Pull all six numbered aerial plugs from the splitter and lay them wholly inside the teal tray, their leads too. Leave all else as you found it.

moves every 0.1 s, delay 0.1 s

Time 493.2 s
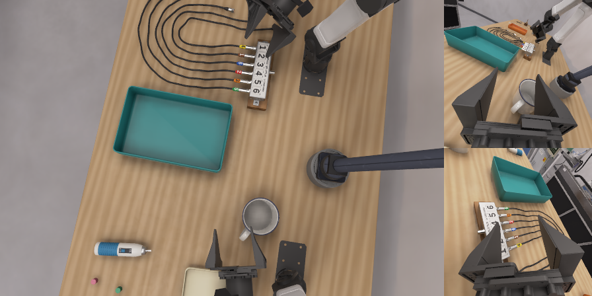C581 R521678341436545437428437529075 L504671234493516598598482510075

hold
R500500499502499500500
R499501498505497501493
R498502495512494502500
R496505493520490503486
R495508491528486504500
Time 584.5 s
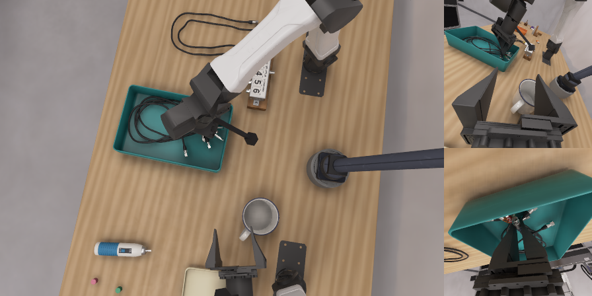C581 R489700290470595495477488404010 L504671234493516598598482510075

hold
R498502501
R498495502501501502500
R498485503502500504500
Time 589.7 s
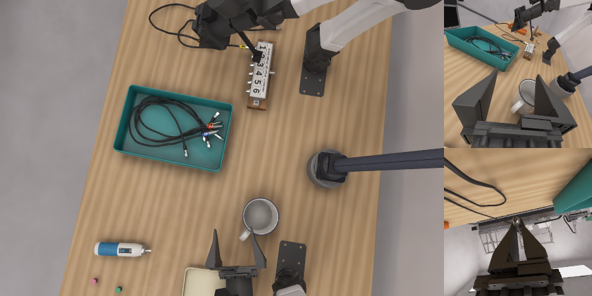C581 R484685348422562510484496401010 L504671234493516598598482510075

hold
R496496501
hold
hold
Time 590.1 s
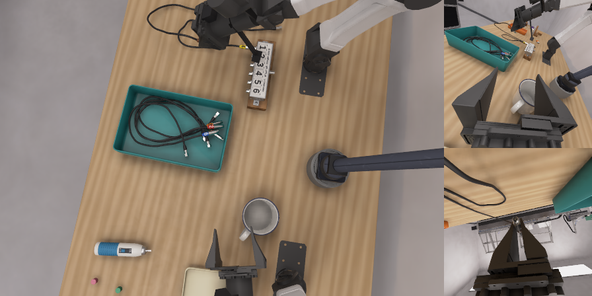C581 R484685348422561510484496401010 L504671234493516598598482510075

hold
hold
hold
hold
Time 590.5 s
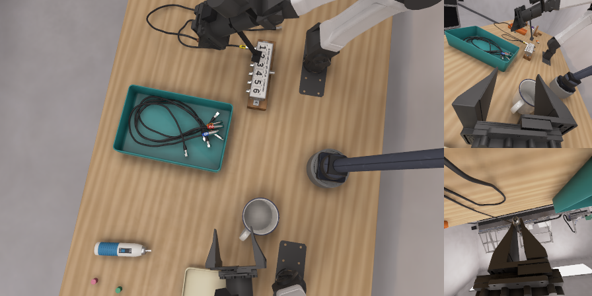C581 R484685348421561510484496401010 L504671234493516598598482510075

hold
R496489498498500503500
R494479494496498504500
R493457486490495507500
R495438476485491508500
R502424465480488508500
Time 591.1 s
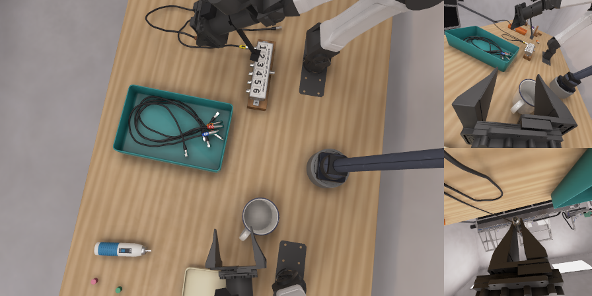C581 R482680347419558508485493401010 L504671234493516598598482510075

R510419455476485507500
R519420448474483505500
R524423444473483504500
R528425441473482504500
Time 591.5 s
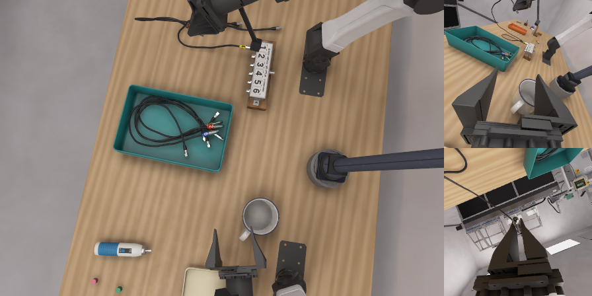C581 R480657340412547493496478403010 L504671234493516598598482510075

R529426439473483504500
R529426439473483504500
R527426440473484505500
R525425442474484505500
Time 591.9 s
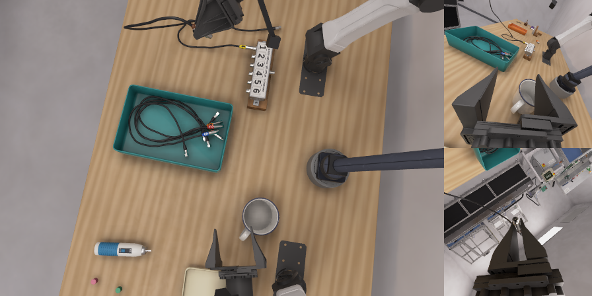C581 R487629322412532465518455413010 L504671234493516598598482510075

R522422445474485505500
R516415450476486505500
R511410456477487504500
R510417463480489502500
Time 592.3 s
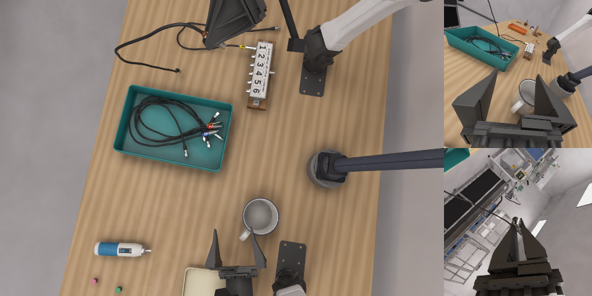C581 R494605306417515446535438429010 L504671234493516598598482510075

R515435469483490497500
R532468473487491489500
R549499476490493481500
R562527477492495474500
